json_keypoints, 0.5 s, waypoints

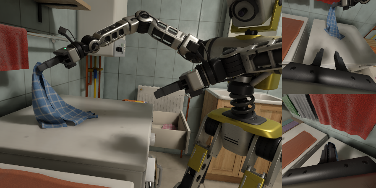R 685 -394 1051, 88 8 -46, 9 -100 0, 2. L 426 -59 1017, 51 -70 -50, -81 -58 0, 35. Base. Camera 786 304 1120, -61 -77 -22, -79 61 8
{"right": {"points": [578.8, -403.4, 1106.8, 683.8, -382.9, 1051.4, 685.8, -404.7, 1051.3]}, "left": {"points": [365.5, 25.7, 1076.4, 403.9, -74.9, 1016.7, 448.7, -42.7, 1016.6]}, "base": [0.0, 0.0, 0.000]}

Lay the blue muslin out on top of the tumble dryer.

{"right": {"points": [592.6, -401.7, 1114.5, 700.6, -378.5, 1065.7, 703.0, -403.3, 1065.7]}, "left": {"points": [365.6, 25.6, 1076.4, 403.9, -75.0, 1016.7, 448.7, -42.8, 1016.6]}}
